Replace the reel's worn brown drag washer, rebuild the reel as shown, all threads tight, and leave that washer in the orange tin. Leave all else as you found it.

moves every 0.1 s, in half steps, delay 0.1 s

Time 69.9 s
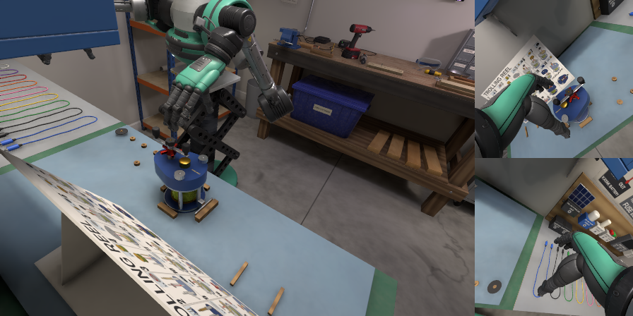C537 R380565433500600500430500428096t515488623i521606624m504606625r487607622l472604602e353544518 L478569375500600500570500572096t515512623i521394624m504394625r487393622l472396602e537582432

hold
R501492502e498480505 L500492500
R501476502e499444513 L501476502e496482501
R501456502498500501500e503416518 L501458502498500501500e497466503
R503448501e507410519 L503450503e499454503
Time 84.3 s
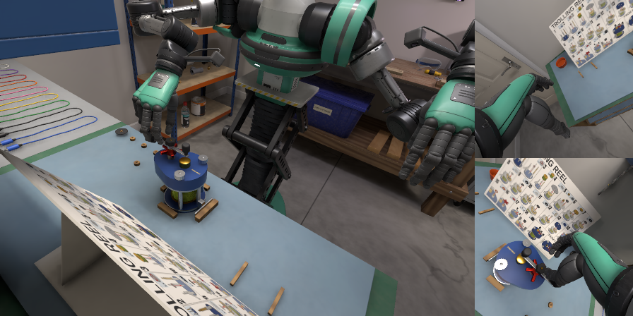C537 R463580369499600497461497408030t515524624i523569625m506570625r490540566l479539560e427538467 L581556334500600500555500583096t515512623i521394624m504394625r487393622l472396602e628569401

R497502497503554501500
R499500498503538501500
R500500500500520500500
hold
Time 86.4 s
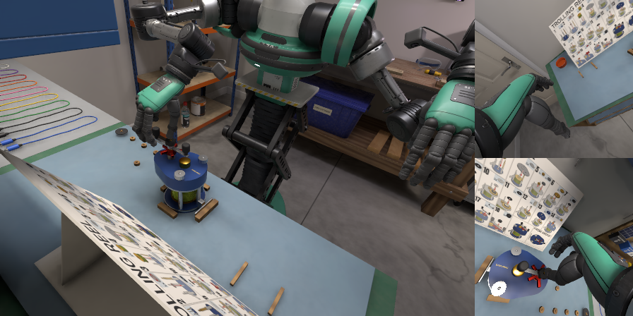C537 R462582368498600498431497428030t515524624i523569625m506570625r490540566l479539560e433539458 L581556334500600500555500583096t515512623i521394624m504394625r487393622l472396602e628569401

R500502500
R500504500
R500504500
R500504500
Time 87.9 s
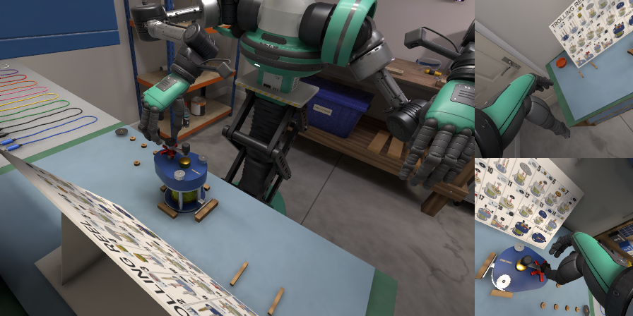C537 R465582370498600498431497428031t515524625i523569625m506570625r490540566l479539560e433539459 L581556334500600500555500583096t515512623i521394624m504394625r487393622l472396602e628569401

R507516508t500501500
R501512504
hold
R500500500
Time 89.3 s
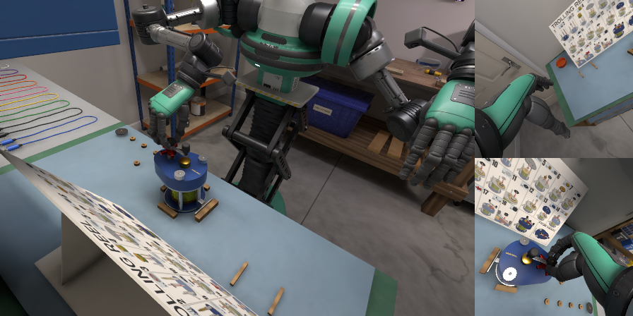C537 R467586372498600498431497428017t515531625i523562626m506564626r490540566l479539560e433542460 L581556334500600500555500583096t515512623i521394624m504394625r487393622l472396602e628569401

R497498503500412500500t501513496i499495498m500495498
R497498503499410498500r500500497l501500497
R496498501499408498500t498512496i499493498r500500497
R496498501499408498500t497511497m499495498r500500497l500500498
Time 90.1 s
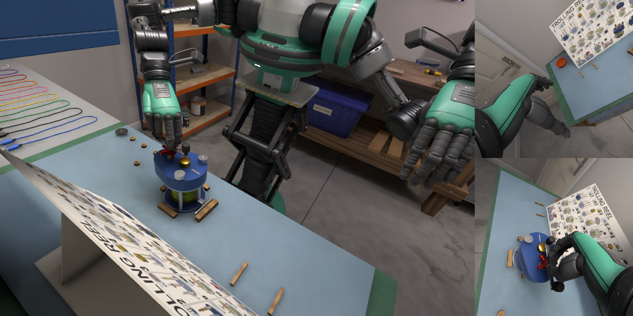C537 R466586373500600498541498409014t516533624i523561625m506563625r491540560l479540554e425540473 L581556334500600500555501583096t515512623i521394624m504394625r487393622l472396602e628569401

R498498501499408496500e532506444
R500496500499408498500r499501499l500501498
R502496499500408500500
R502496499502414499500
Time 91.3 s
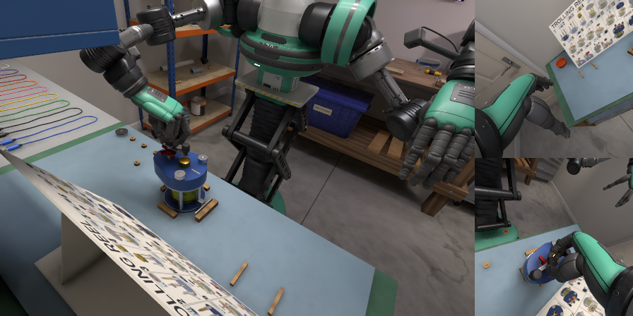C537 R465586373503600500600497502014t515532624i524560625m506562625r490543556l478541551e440540451 L581556334500600500555500583096t515512623i521394624m504394625r487393622l472396602e628568401

R503498501i499502500m499501500
R502498499500508500500t500499500i500502500m500502500
R502492499501548502500t500499500i500503500m500503500e461502543
R500484500503590501500t500497499i500506500m500505500r500500501l500499501e435500580
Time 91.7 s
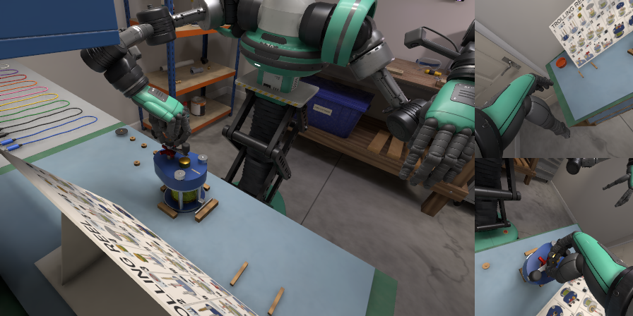C537 R466586373503600500600497500019t515528625i523562625m505564625r490542556l478541551e440540451 L581556334500600500555500583096t515512623i521394624m504394625r487393622l472396602e628568401

R500484504500608500500t500497499r500498503l501497503e433496591
R501488504498610501500i501504500r500499506l500498505
R503494501497602499500m501501500r500499504
R504498499497596499500r500500503l500500502
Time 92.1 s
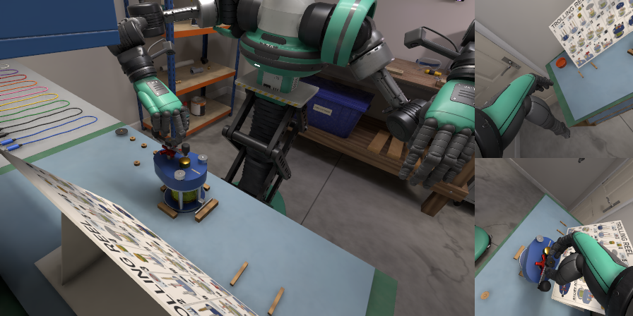C537 R466583373501600499575499434028t515525624i523567625m506568625r490540560l479539554e427539468 L581556334500600500555500583096t515512623i521394624m504394625r487393622l472396602e628569401

R501500497498592501500r500500502l500501503
R501498497498592501500i500501500r500500502
R502498499498592501500r500500502
R502498499498600501500r500500502l501500501
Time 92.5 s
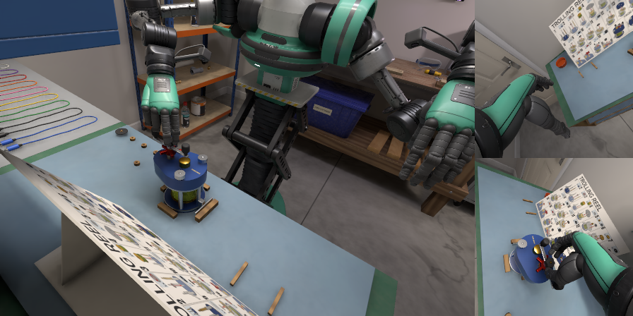C537 R467583373501600498516498401029t515525624i524568625m506569625r490540563l478540558e424536473 L581556334500600500555500583096t515512623i521394624m504394625r487393622l472396602e628569401

R501500497500610500500r500500502
R503504497501614502500
R503506497501616504500l500499501
R502510499501616504500
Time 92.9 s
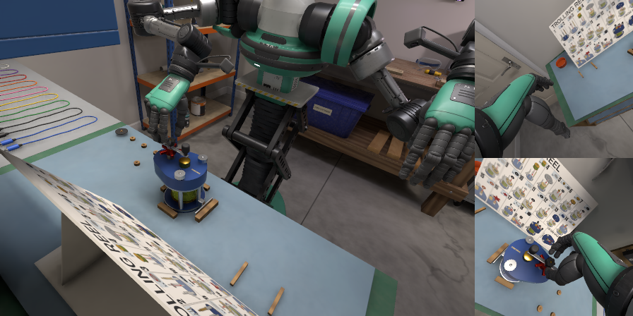C537 R467584372500600497442498418029t515525624i524569625m507569625r490540565l479540559e430538463 L581556334500600500555500583096t515512623i521394624m504394625r487393622l472396602e628569401

R503512501501610502500e574510421
R501508502501572504500e550496448
R501502502503528503500
R499500503
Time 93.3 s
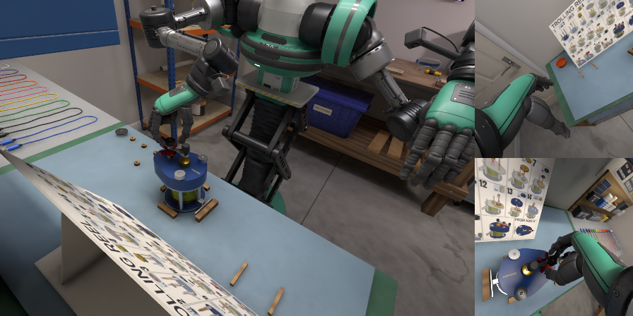C537 R467586372498600498403497477029t515525624i524569625m507569625r490540566l478539560e443540448 L581556334500600500555500583096t515512623i521394624m504394625r487393622l472396602e628569401

hold
hold
hold
R497502499t500504500i500496500m500496500
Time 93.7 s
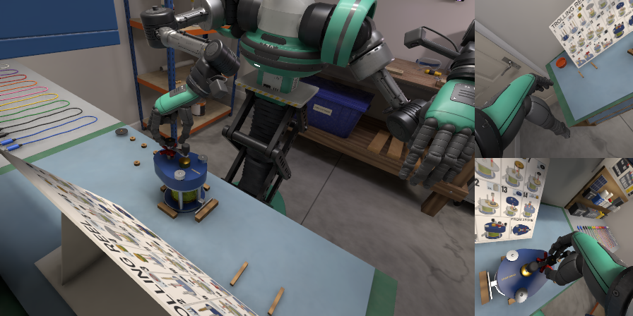C537 R467586372497600499402497479029t515525624i524569625m507569625r490540566l478539560e444540447 L581556334500600500555500583096t515512623i521394624m504394625r487393622l472396602e628569401

R493502498t500509500i500491500
R493502498t500503500i500496500m500496500
R497500499500492500500t500503500i500496500m500496500e493482503
R500500500500454500500t500498500m500496500e463468527
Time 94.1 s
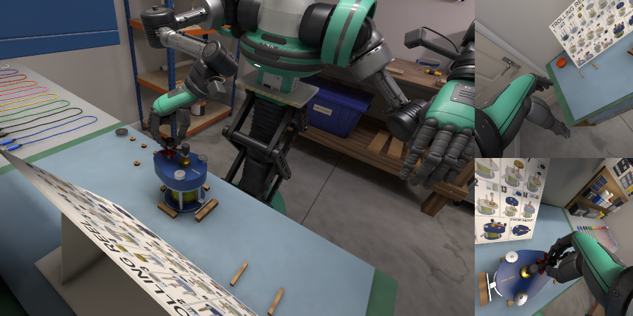C537 R466586372497600499402497478019t515529624i524563625m506564625r490540566l478539560e443540447 L581556334500600500555500583096t515512623i521394624m504394625r487393622l472396602e628569401

R501498502500412500500t500503500i499499500m500499500
R501500504500390500500t501508498i499498499m500499499r500500498l501501498
R501498504499386498500t501512497i499496499m500496498r500500497
R500498504499386498500l501500497
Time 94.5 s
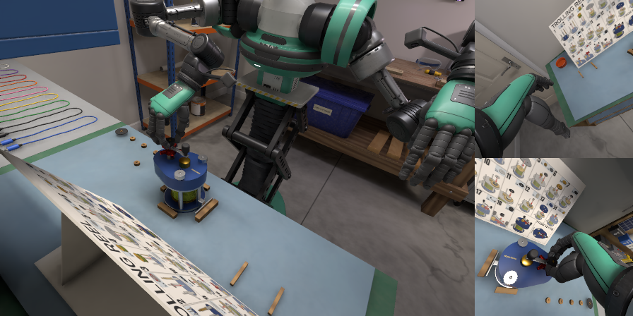C537 R466587372498600498435497424016t516531624i523561625m506563625r490540565l479539558e433536457 L581556334500600500555500583096t515512623i521394624m504394625r487393622l472396602e628569401

R499498503499388498500t499510497i499494498m499494498r500500497l500500497
R496498501499396498500i499493498r500500497
R496498501499406498500r500500497l500500498e485490532
R496498501499412498500m500494498r500500497l501501498
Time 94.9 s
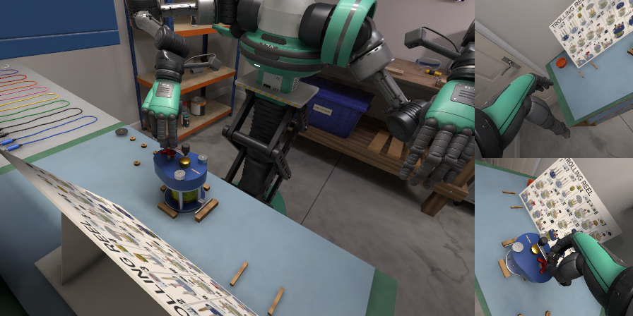C537 R466587373500600498508498400014t516533624i523561625m506563625r490540561l479540555e424535472 L581556334500600500555500583096t515512623i521394624m504394625r487393622l472396602e628569401

R496498501499414498500
R498498501499414498500t499509497r500501497l500501498
R498498501501410497500
R498498501501402497500
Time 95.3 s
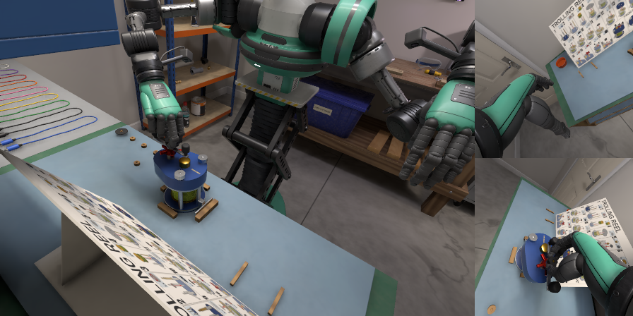C537 R466586373501600498565498424014t516533624i523561625m506563625r491541558l479541553e425536472 L581556334500600500555500583096t515512623i521394624m504394625r487393622l472396602e628569401

R498498501501394497500t498509497r499501499l500501499
R500496500501388497500
R503496501501410497500t499505499i500497499m500497499e566488416
R503496501501454497500t501500500i500501500m500499500r501499500l500499501
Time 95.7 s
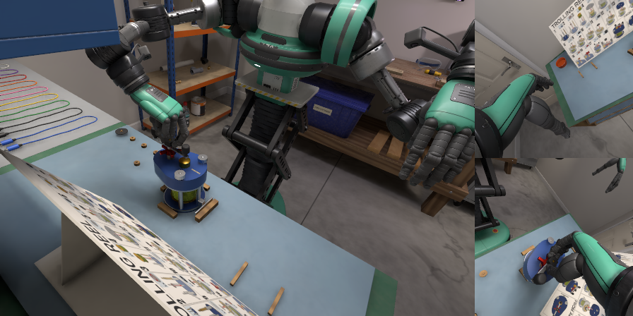C537 R466586373503600499600497491014t515532624i523560625m506562625r490542556l478542551e435539456 L581556334500600500555500583096t515512623i521394624m504394625r487393622l472396602e628569401

Rt501500500i500502500m500501500
Rt500499500i500502500m500502500
R501494502501526502500t500499500i500503500m500503500
R500488500501570502500t500498500i500503500m500504500
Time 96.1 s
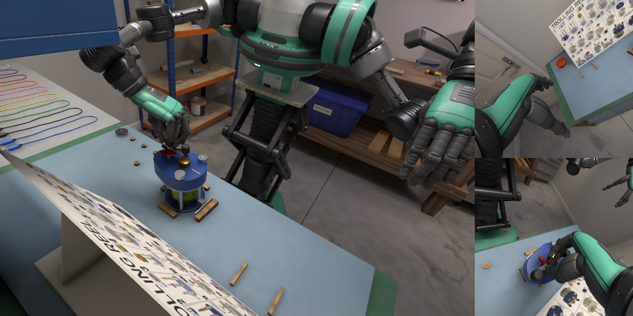C537 R466586373503600500600497500018t516529624i524562625m506564625r491541557l478541552e440538451 L581556334500600500555500583096t515512623i521394624m504394625r487393622l472396602e628569401

R501486502501600502500t500497499i500504500m500504500e432496589
R501488502500608500500t500498500i500504500r500500502l501500501e440484588
R501492502497602499500t500498500r499499504l501499504e455478572
R502498499497594499500i500502500r499500507l500499503e469474553
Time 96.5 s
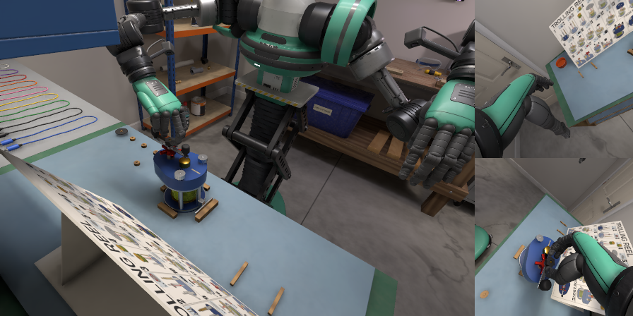C537 R466584373501600499576498435026t516527624i524567625m506568625r491540558l479540553e428537466 L581556334500600500555500583096t515512623i521394624m504394625r487393622l472396602e628569401

R504500499497588499500t499498500l500500503
R502498499498586501500l500500503e491488516
R502498499500586500500r500500502l500500502
R502500499500590500500r500500502l500500502
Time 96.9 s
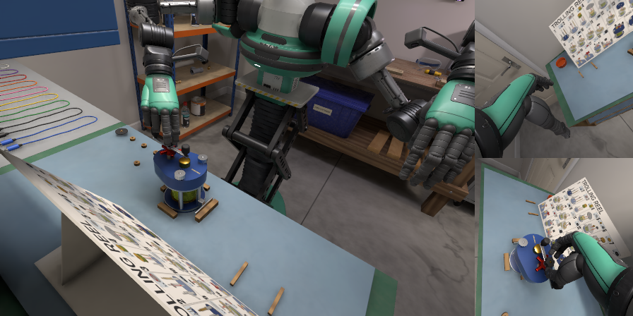C537 R466584373500600497522497402028t515525624i524568625m506568625r490540564l478540558e423532474 L581556334500600500555500583096t515512623i521394624m504394625r487393622l472396602e628569401

R501500497500600500500
R503500497499610503500
R503504497499614503500l501499501e546506421
R501508497501614502500
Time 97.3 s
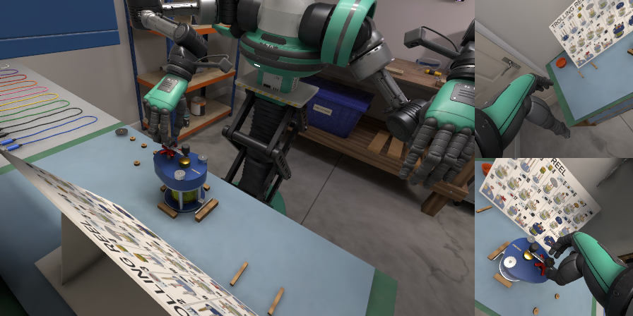C537 R467584372499600497450497414028t515525624i524568625m506568625r490540566l478540559e427534466 L581556334500600500555500583096t515512623i521394624m504394625r487393622l472396602e628569401

R499510498503616501500
R498512501503608501500t500501500i500499500m500497500e574518421
R500510500503568503500t500503500i500497500m500495500
Ri500497500m500495500
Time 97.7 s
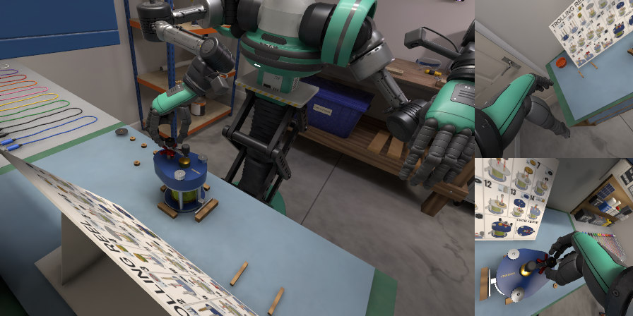C537 R466586372498600498403498474027t515525624i524568625m506567625r490540566l479539560e440537450 L581556334500600500555500583096t515512623i521394624m504394625r487393622l472396602e628569401

R499500503t500503500i500496500m500495500
R500500504500494500500t500503501i500496501
R501500502500454500500
R503500501500412500500t500504500i500497500m500499500
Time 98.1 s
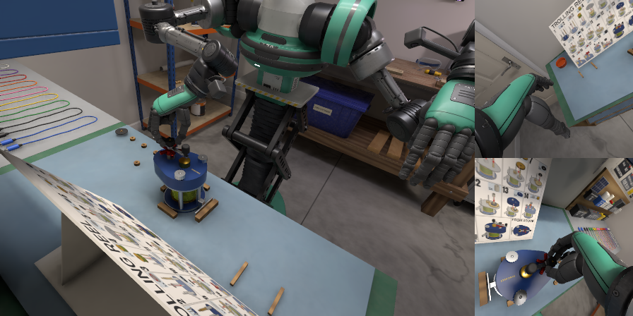C537 R466586372497600499404497473019t515529624i524563626m506562626r490540566l479539560e443537448 L581556334500600500555500583096t515512623i521394624m504394625r487393622l472396602e628569401

R501498504500390500500t500502499m500498499e430482579
R501498504500386500500t500507498i499496499m500496498r500500498l500500498
R501498502502386499500t500511497i499494498m500493497r500500497
R501500502501388497500t500511497r500500497l501500497e461490569
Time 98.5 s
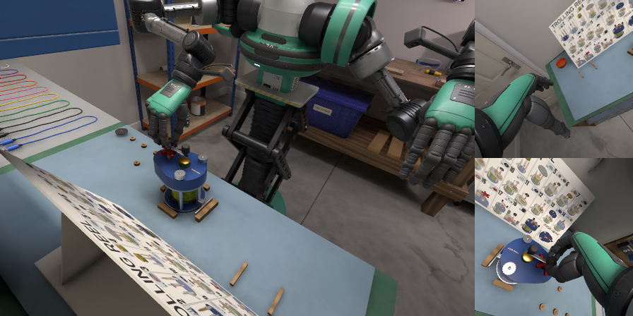C537 R466586372498600498452497412015t516531624i524562626m506562625r490540565l479539559e430534462 L581556334500600500555500583096t515512623i521394624m504394625r487393622l472396602e628569401

R501498502499398498500r500500497e473482552
R499498503499410498500r500500497l501501497
R499498503499416496500m500493497r500500497
R501498502500418496500r500500497l500500498
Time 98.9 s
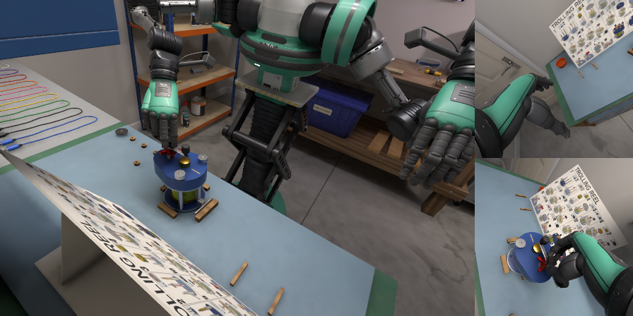C537 R466586373499600498523498403014t515532624i524561625m506561625r490540561l479539555e424532473 L581556334500600500555500583096t515512623i521394624m504394625r487393622l472396602e628568401

R501498502501418497500i499494498r500501497l500500498
R501498502501412497500
R501498502501404497500e530520445
R501498502499396498500r499501498l500501499
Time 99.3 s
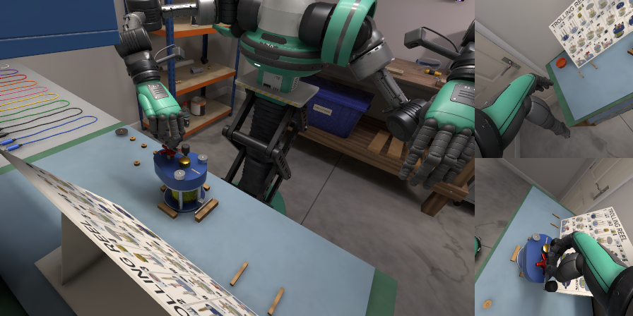C537 R466586373502600498576498435014t515532624i524561625m506561625r490541558l479540553e426536470 L581556334500600500555500583096t515512623i521394624m504394625r487393622l472396602e628568401

R501498502500390500500
R503496501500404500500t501506498i499497499m500496498r500500499
R503496503500446500500t500501500i500499500m500499500r501500501l500499501
R501498504500482500500t500500499i500501500m500501500
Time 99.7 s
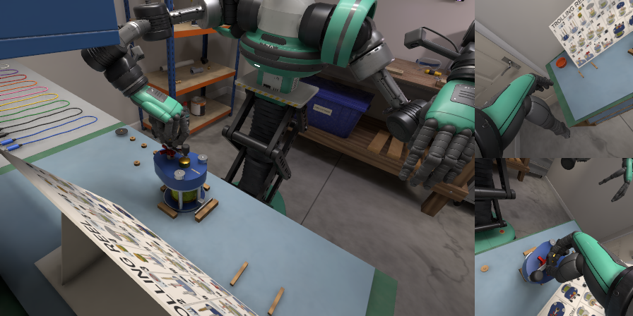C537 R466586372503600500600497494014t515531624i524560625m506561625r490542557l478541552e437538453 L581556334500600500555500583096t515512623i521394624m504394625r487393622l472396602e628569401

Rt499500500i500502500m500503500r500500501
R499496503501518502500t500499500i500503500m500503500e485494517
R498490501501562502500i500504500m500503500
R497486499501598502500t501496500i500506500m500505500r500500502l501500502
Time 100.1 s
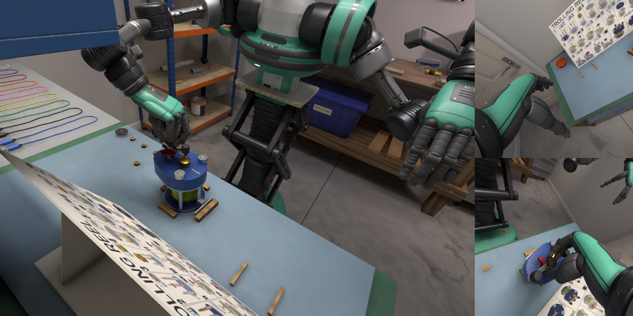C537 R466586373503600500600497498019t514528624i524562625m506563625r490541558l478540553e438537452 L581556334500600500555500583096t515512623i521394624m504394625r487393622l472396602e628569401

R498488501498608501500l501499502e437484590
R501490502498604501500t500498500l501498503
R503494501497594499500r500500502
R504498499497586499500i500501500l500500502
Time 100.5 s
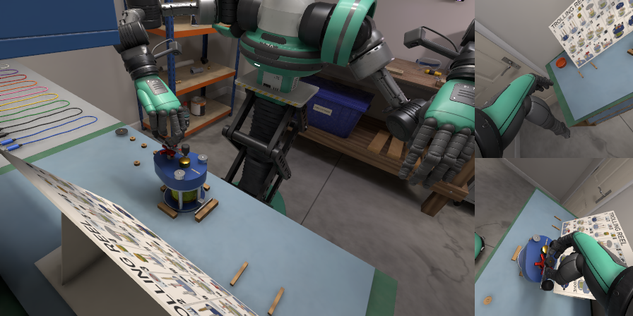C537 R466584373501600499573498432028t515525624i524568625m506568625r491541560l479538555e426534468 L581556334500600500555500583096t515512623i521394624m504394625r487393622l472396602e628569401

R501500497498584501500r499500502
R501500497498586501500r499500502l500500501
R502498499498588501500l500500502
R504498499498596501500r500500502
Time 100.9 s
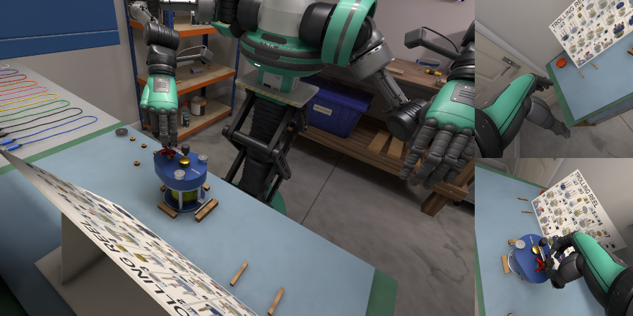C537 R466584373501600497510497401028t515525624i524569625m506568625r490541563l479538557e423529473 L581556334500600500555500583096t515512623i521394624m504394625r487393622l472396602e628569401

R503500497500606500500r500500502
R503504497501612502500r500500502l500501501
R501506497501614502500
R499510498501616502500r500499501e568512411
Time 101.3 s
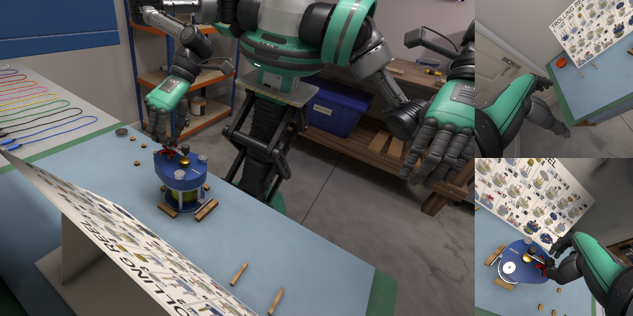C537 R466584372499600498438498422028t515525624i524569625m506568625r490541565l478539559e429530463 L581556334500600500555500583096t515512623i521394624m504394625r487393622l472396602e628568401

R497514499501614502500e575518417
R500510500503582503500e559516442
R503504503503536503500
hold
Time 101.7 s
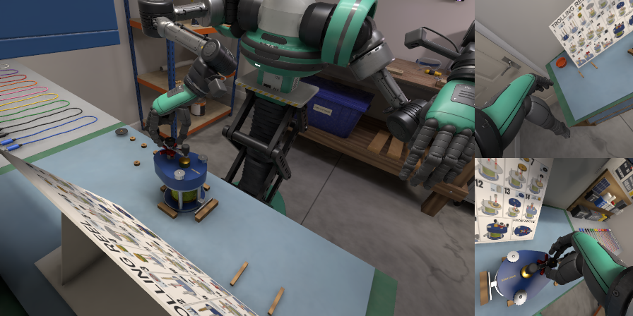C537 R466586371498600499402497478028t515525624i524569625m506568625r490540566l478539560e442533448 L581556334500600500555500583096t515512623i521394624m504394625r487393622l472396602e628569401

R499500503
hold
hold
R500498500t500504500i500497500m501497500
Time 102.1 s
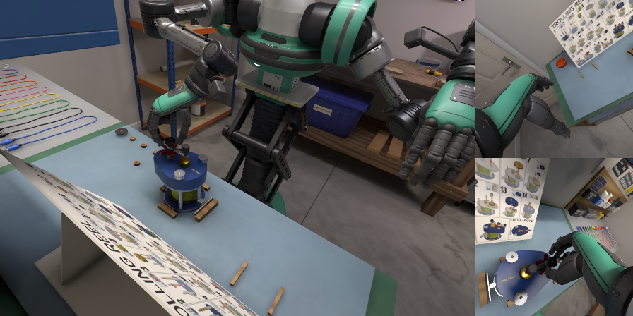C537 R466586372497600499402497479028t515525624i524569625m506568625r490540566l478539560e443533447 L581556334500600500555500583096t515512623i521394624m504394625r487393622l472396602e628569401

R501496502t500505500i500496500m501496500
R501496502t500505500i500496500m500495500
R500498500501494497500t500504500i500496500m500495500
R500500500501454497500t500504500i500496500m500496500
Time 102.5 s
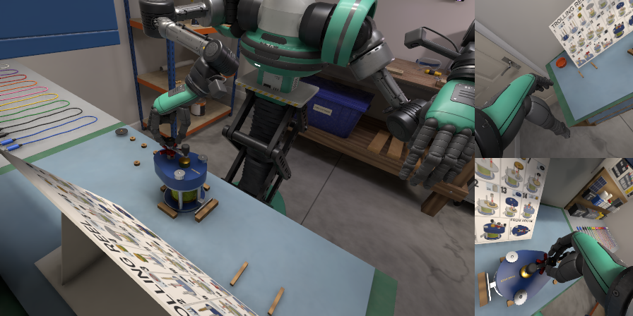C537 R466586372497600499402497478019t515530624i524565625m506564625r490540566l478539560e443533447 L581556334500600500555500583096t515512623i521394624m504394625r487393622l472396602e628569401

R501500502500412500500t500501500i500501500m500499500
R501498504500390500500t500505498i500499499m500498498r500500499l501500499e431482577
R501498504500386500500t500510497i499497499m500496498r500500497l501500497
R499500503499386498500t500512496i499495499m500494498e448490581
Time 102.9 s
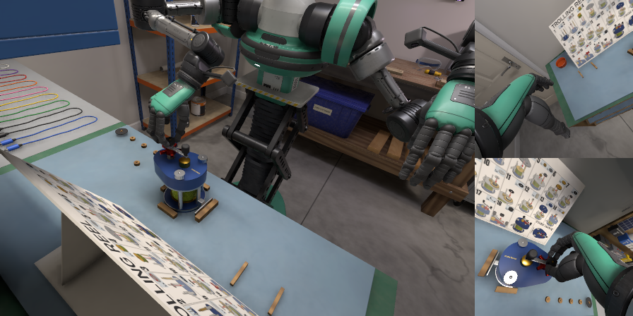C537 R467586372498600499434498425016t516531624i524563625m506563625r490540565l479539559e433531457 L581556334500600500555500583096t515512623i521394624m504394625r487393622l472396602e628569401

R498498501499388498500r500500497l501500497
R496498501499398498500t499511497m500493498r500500497l501501497e472484554
R496498501499410498500
R498498501499416498500r500500497l500500498
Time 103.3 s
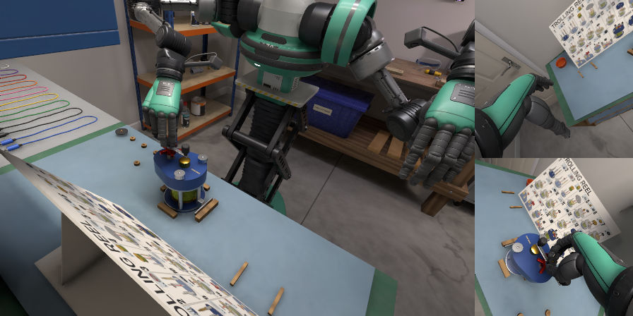C537 R467586373499600498498498400014t517533624i523561625m507563625r490540562l479539555e424529471 L581556334500600500555500583096t515512623i521394624m504394625r487393622l472396602e628569401

R497498499499418498500t498511497l500500498
R497498499499418498500r500501497l500500498
R498498501501414497500
R498498501501402497500
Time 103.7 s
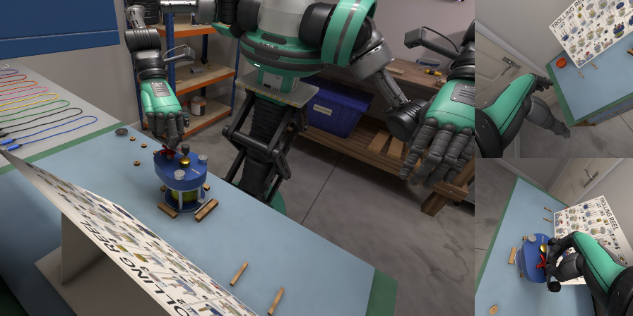C537 R466586373500600498562498421014t517533624i523561625m507563626r490541558l479540552e424531472 L581556334500600500555501583096t515512623i521394624m504394625r487393622l472396602e628569401

R499498498501392497500m499493497r500501499l500501499
R502498499501388497500
R502498499500404496500t499506498i500498499m500496498
R504498500501446497500t500501500i500499500m501499500l500499501
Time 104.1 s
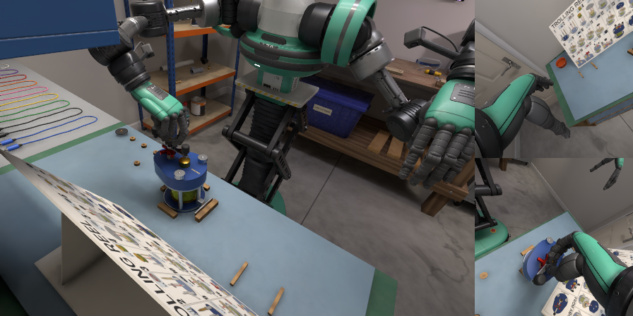C537 R465585373502600499599498487014t516532624i523561625m506562625r490542557l478541551e433537457 L581556334500600500555500583096t515512623i521394624m504394625r487393622l472396602e628569401

R504498500502482499500t500499500i500501500m501501500r500499501
Ri500502500m500502500
R503496501500516500500t499499499i500503500m500503500
R502490499501560502500t499499499i500504500m500503500e453494555
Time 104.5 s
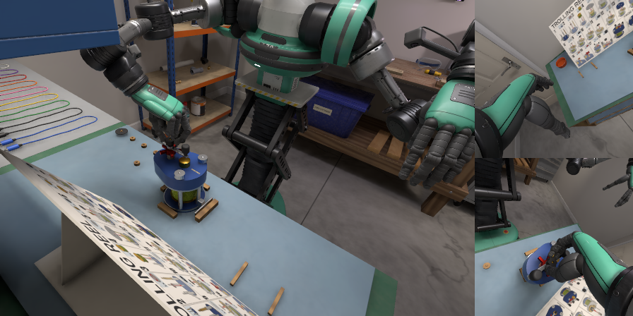C537 R466585373503600500600497500019t517529625i523563625m507564625r490541558l478540552e439537451 L581556334500600500555500583096t515512623i521394624m504394625r487393622l472396602e628569401

R500486500501596502500t499496499i500505500m500505500r500500502l501500502e434490584
R499486503500608500500t499495500r500500504l500500503e438482589
R501490502497604499500t499497501i500502501r500499504l500500503e454474574
R502494499497594499500r500498503e469466553
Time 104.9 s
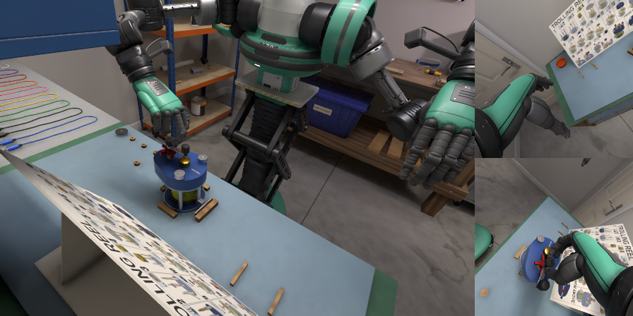C537 R466583373501600499579499438028t516525624i523568625m507569625r490540561l478539555e428535465 L581556334500600500555500583096t515512623i521394624m504394625r487393622l472396602e628569401

R504498499497586499500r500500502l501500502
R502502499498584501500r500500502e490478519
R502498499498584501500l500500502
R502498499500588500500i500501500r500500502l500500502
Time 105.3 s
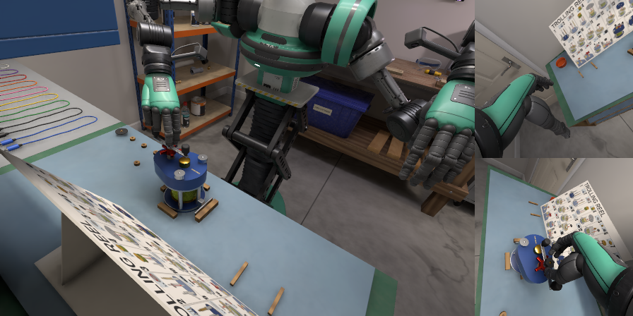C537 R466583373500600498526498403029t515525625i523568626m507569625r490539564l479539557e423528473 L581556334500600500555500583096t515512623i521394624m504394625r487393622l472396602e628569401

R502500499500596500500
R501500497500606500500l500500501
R502502495499614503500r500501501l500500501
R500506496501616502500e556506413
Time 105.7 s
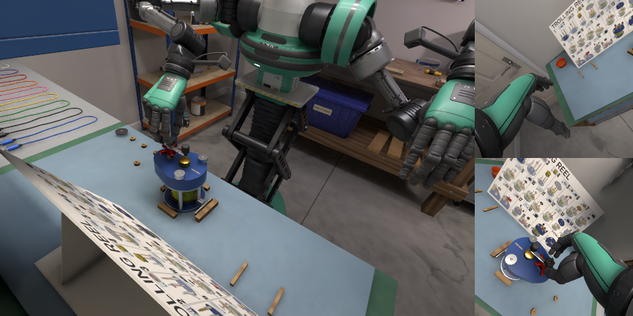C537 R467583373500600498455498411029t515525625i523569626m507569625r490540565l478539559e426528467 L581556334500600500555500583096t515512623i521394624m504394625r487393622l472396602e628569401

R499510498501616502500
R498512501503614501500t500503500i500498500m499498500
R501510502503582503500t500507500i500494500m499495500
R501504502503536503500m500495500
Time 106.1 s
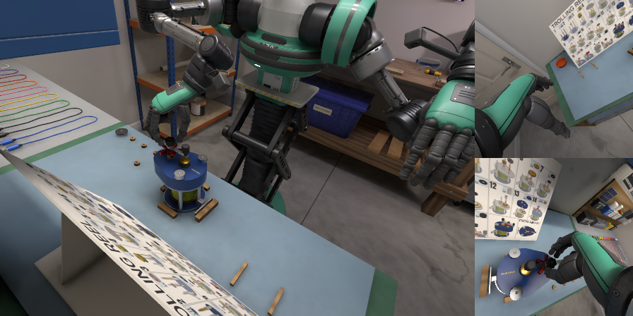C537 R466585372498600498404498471027t515526625i523568626m506568625r490540566l478539560e439531450 L581556334500600500555500583096t515512623i521394624m504394625r487393622l472396602e628569401

Rt500506500i500494500m500495500
R499500503t500502499i500498499m500499499
R501500502500468500500t500507498i500497499m500498499r500500499l500500499e478486520
R501500502500422500500t500511496i500496498m500496498r500500497l501500497
